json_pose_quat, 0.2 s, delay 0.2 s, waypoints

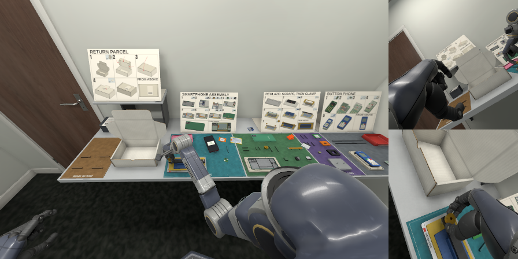R 568 -153 61, 0 0 -100, 99 17 0, 16, tips 15 29 124, 25 61 125, 7 60 125, -10 43 56, -22 42 51. L 430 280 173, 64 -51 -57, -45 35 -82, 42, tips 15 -8 118, 15 -86 119, 7 -44 74, -10 -40 66, -21 -39 60. Base. Head -30 40. Camera 106 -42 663, 66 -38 -64, -50 -87 0
{"right": {"position": [0.568, -0.153, 0.061], "rotation": [0.001, -0.646, -0.764, -0.001], "gripper": 0.016, "thumb": [0.015, 0.029, 0.124], "index": [0.025, 0.061, 0.125], "middle": [0.007, 0.060, 0.125], "ring": [-0.010, 0.043, 0.056], "little": [-0.022, 0.042, 0.051]}, "left": {"position": [0.430, 0.280, 0.173], "rotation": [0.202, -0.389, 0.797, -0.416], "gripper": 0.042, "thumb": [0.015, -0.008, 0.118], "index": [0.015, -0.086, 0.119], "middle": [0.007, -0.044, 0.074], "ring": [-0.010, -0.040, 0.066], "little": [-0.021, -0.039, 0.060]}, "base": [0.000, 0.000, 0.000], "head": [-0.524, 0.699]}

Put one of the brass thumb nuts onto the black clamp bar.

{"right": {"position": [0.568, -0.154, 0.061], "rotation": [0.000, -0.857, -0.515, 0.000], "gripper": 0.002, "thumb": [0.019, 0.057, 0.114], "index": [0.021, 0.045, 0.120], "middle": [0.006, 0.048, 0.120], "ring": [-0.010, 0.044, 0.055], "little": [-0.021, 0.041, 0.052]}, "left": {"position": [0.431, 0.279, 0.173], "rotation": [0.204, -0.391, 0.797, -0.413], "gripper": 0.041, "index": [0.016, -0.085, 0.118], "middle": [0.007, -0.043, 0.073], "ring": [-0.010, -0.040, 0.065], "little": [-0.021, -0.039, 0.059]}, "head": [-0.521, 0.699]}
